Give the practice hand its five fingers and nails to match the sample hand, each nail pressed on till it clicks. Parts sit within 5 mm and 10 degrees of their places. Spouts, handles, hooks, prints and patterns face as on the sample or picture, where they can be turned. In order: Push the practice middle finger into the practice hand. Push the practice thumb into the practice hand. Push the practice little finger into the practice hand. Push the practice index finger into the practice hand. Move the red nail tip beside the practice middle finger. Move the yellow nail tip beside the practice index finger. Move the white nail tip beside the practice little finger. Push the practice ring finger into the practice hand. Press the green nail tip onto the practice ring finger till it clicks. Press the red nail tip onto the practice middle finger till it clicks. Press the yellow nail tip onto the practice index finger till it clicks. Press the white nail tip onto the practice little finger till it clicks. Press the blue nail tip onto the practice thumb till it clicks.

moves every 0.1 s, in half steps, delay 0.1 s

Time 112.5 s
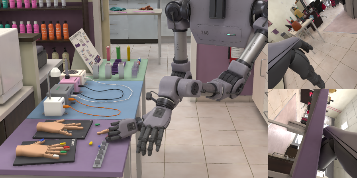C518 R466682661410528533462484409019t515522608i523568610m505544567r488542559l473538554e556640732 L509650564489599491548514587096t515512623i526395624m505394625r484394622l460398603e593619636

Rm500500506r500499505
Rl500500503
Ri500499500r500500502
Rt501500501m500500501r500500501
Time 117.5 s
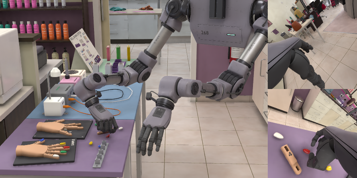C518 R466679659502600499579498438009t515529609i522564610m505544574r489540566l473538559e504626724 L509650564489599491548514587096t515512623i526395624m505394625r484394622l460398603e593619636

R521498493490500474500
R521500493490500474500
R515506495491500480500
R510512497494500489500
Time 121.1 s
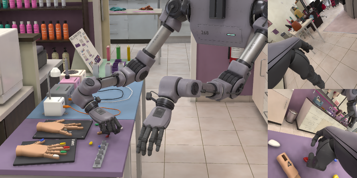C518 R472681657523597490575475439010t516528608i522564610m505544574r489540566l473538559e501625723 L509650564489599491548514587096t515512623i526395624m505394625r484394622l460398603e593619636

R506504498
R508502498t499500501
R508502498
hold
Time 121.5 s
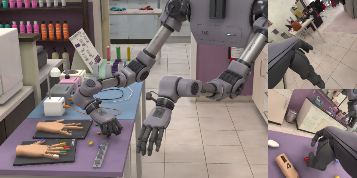C518 R473681656523597490575476439009t516530608i522564610m505544574r489540566l473538559e502625723 L509650564489599491548514587096t515512623i526395624m505394625r484394622l460398603e593619636

hold
hold
R499496498t500498501
R499494498
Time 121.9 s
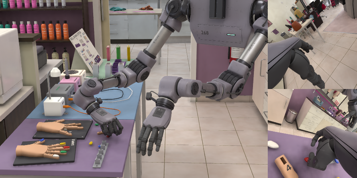C518 R473681656523597490575476439008t515530608i522564610m505544574r489540566l473538559e503625723 L509650564489599491548514587096t515512623i526395624m505394625r484394622l460398603e593619636

R496492501501500504500
R490490503503500510500
R483492505508500518500t500501500
R477492507512500525500
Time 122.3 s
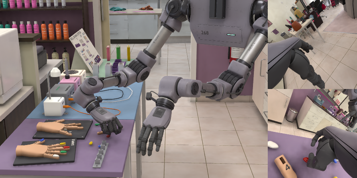C518 R472679657518598492577481439010t515528609i522564610m505544574r489540566l473538559e503626724 L509650564489599491548514587096t515512623i526395624m505394625r484394622l460398603e593619636

R477492507512500525500
R483494505509500520500
R490496501506500511500
hold
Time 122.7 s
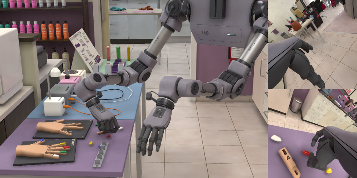C518 R467678658501600499578499438009t515529609i522564610m505544574r489540566l473538559e504627724 L509650564489599491548514587096t515512623i526395624m505394625r484394622l460398603e593619636

R498500501
hold
hold
hold
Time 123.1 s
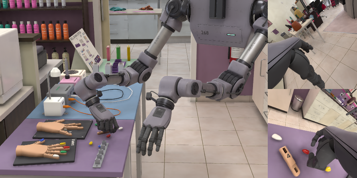C518 R466678658501600500578499438009t515529609i522564610m505544574r489540566l473538559e504627724 L509650564489599491548514587096t515512623i526395624m505394625r484394622l460398603e593619636

R504512505498500501500
R507522508
R507526508
R503522503499498498500
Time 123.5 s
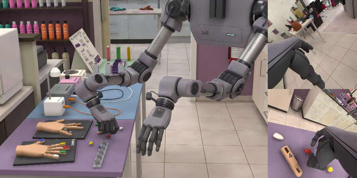C518 R467681660501600499578499438009t515529609i522564610m505544574r489540566l473538559e506628725 L509650564489599491548513587096t515512623i526395624m505394625r484394622l460398603e593619636

R500512500
hold
hold
hold
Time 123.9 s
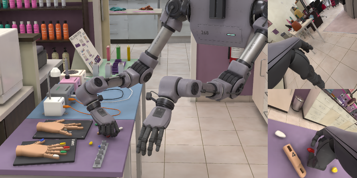C518 R467684660501600499579498438009t515529609i522564610m505544574r489540566l473538559e506628724 L509650564489599491548514587096t515512623i526395624m505394625r484394622l460398603e593619636

Rt500503500i500496500
Rt500505500i499495500
Ri499495500
Ri499495500
Rt500502500i500496500
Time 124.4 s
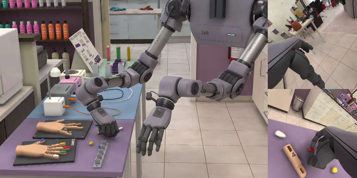C518 R467684660501600499579498438002t515534609i522559610m505544574r489540566l473538559e506628724 L509650564489599491548514587096t515512623i526395624m505394625r484394622l460398603e593619636

Rt500500499i500499500
Rt501501498i500498498m500500499
Rt501503497i500496497m500500497r500500497l500500497
hold
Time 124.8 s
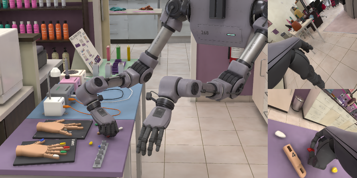C518 R467683660501600499579498438001t516534608i522557609m505544574r489540566l473538559e506628724 L509650564489599491548514587096t515512623i526395624m505394625r484394622l460398603e593619636

Rt501504499m500500497r500500497
Ri500496498m500500497r500500497l500500498
Rm500500497l500500498
Rm500500497r500500497l500500498
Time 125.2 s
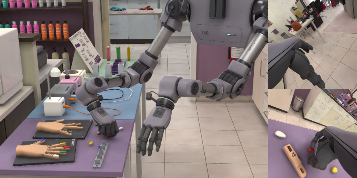C518 R467683660501600499579498438001t516534608i522556609m505544570r489540561l473538556e506628724 L509650564489599491548514587096t515512623i526395624m505394625r484394622l460398603e593619636

R500494500t501508497i500493497m500500497r500501498l500501498
R500480500t501509496i499492496
R494468502500504500500t501510496i499491496
R487464506500512500500i499490494
